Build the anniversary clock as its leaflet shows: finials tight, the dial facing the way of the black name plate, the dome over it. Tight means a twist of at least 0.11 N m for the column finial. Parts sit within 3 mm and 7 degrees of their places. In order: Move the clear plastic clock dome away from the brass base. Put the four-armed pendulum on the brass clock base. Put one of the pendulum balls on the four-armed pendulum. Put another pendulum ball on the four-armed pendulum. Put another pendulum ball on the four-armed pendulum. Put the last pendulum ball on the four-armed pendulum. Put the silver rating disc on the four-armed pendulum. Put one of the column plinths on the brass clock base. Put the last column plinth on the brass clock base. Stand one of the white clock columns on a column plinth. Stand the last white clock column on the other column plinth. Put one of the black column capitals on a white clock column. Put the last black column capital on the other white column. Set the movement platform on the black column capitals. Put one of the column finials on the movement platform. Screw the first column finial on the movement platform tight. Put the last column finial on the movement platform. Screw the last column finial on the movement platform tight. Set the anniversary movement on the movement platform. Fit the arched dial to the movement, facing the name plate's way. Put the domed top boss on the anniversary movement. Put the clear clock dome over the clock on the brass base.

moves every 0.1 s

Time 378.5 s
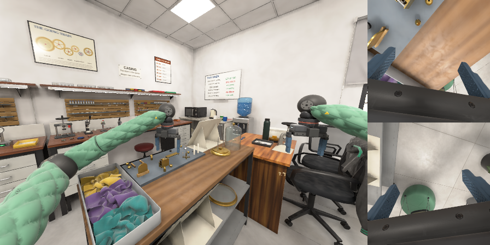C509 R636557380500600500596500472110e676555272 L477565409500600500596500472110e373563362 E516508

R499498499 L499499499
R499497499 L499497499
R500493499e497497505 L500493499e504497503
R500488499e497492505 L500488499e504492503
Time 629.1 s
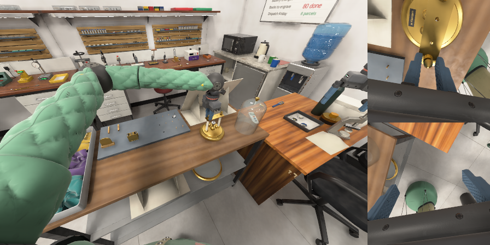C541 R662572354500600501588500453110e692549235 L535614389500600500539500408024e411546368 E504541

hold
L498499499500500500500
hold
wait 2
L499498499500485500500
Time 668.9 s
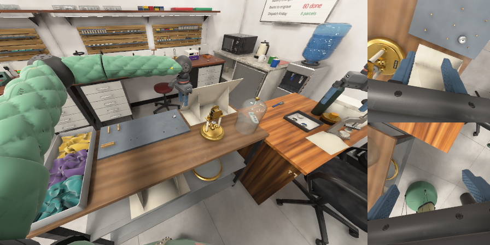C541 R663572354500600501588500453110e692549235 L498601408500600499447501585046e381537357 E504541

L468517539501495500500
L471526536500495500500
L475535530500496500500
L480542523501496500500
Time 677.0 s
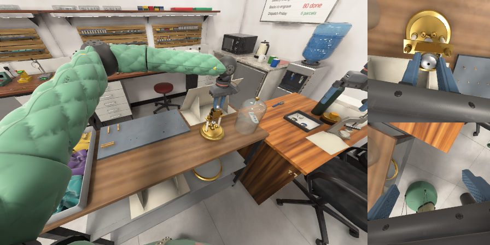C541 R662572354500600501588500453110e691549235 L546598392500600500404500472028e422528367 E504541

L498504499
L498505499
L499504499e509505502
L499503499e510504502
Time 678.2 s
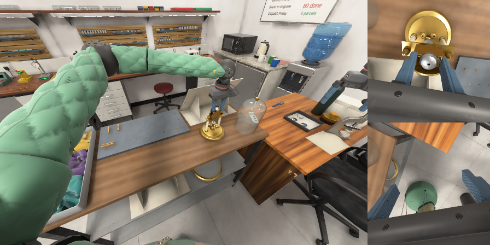C541 R662572354500600501588500453110e691549235 L546602392500600500404500472040e422529367 E504541

L499493499
L499486499
L506477501
L518471503
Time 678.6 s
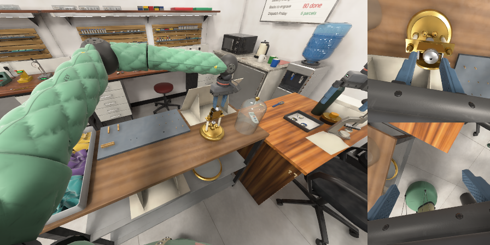C542 R662572354500600501588500453110e692549235 L547597392500600500404500472040e423526367 E504541

L532471505
L542477508
L547484509
L548488509
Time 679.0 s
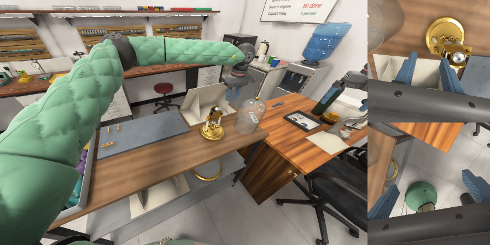C541 R662572354500600501588500453110e691549235 L566587396500600499404499472040e440523367 E504541

L547490510
L548489510
L548490509
L549490509
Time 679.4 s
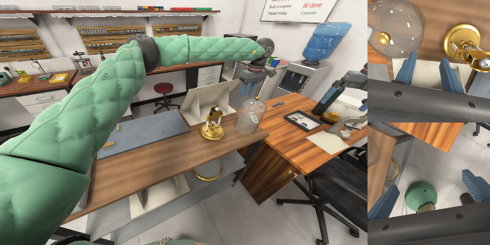C542 R662572354500600501588500453110e691549235 L587583400500600499404499472040e461524364 E504541

L549492509
L546495509
L536502507
L518508504
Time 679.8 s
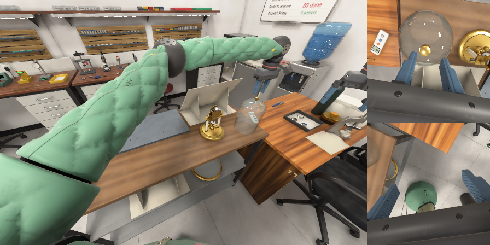C541 R661572354500600501588500453110e690549235 L604583404499600499404499472040e483526358 E504541

L505509501
hold
L498499499
hold
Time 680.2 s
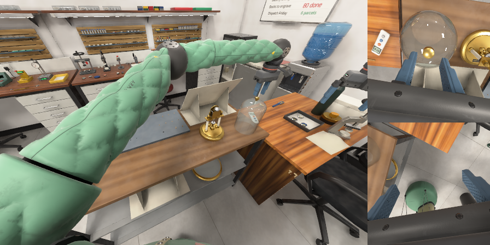C542 R661572354500600501588500453110e691549235 L605585404500600500404500472040e485528358 E504541

hold
hold
hold
hold
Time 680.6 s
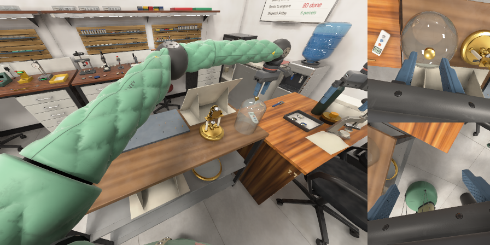C541 R661572354500600501588500453110e691549235 L605585404500600500404500472040e485528358 E504541

hold
hold
L499504497500500500497
L499510497
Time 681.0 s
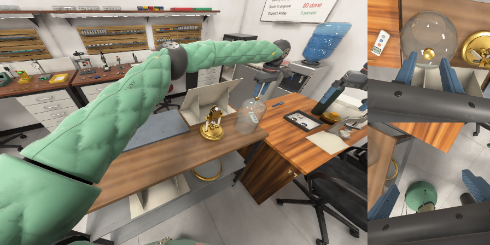C541 R661572354500600501588500453110e691549235 L605587404500600500404500472037e485528358 E504541

L499515497500500500507
L498515498
L498512499
L498507499
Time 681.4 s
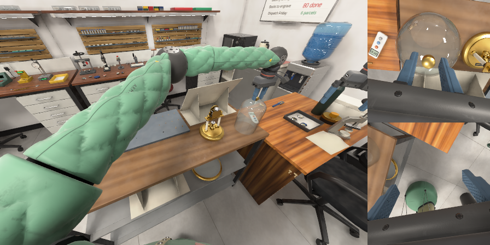C542 R661572354500600501588500453110e691549235 L605593404500600500404500472037e485531358 E504541

hold
L498500499
hold
L499499499500500500475
hold
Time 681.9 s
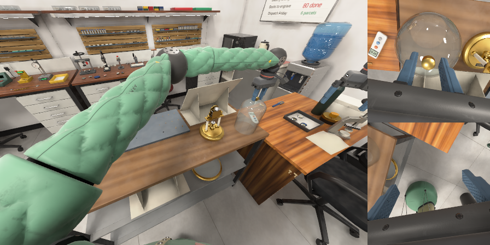C541 R661572354500600501588500453110e691549235 L605593404500600500404500472037e485532359 E504541

hold
hold
hold
hold
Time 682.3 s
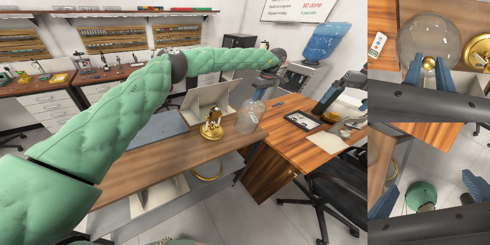C541 R661572354500600501588500453110e691549235 L605594404500600500404500472023e485532358 E504541

hold
hold
L498495498
L498490498
L498480499
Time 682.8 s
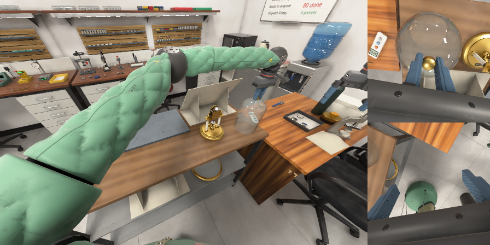C542 R661572354500600501588500453110e691549235 L605592403500600499404499472022e485531358 E504541

L499470499
L499464499
L499467498
L499477498
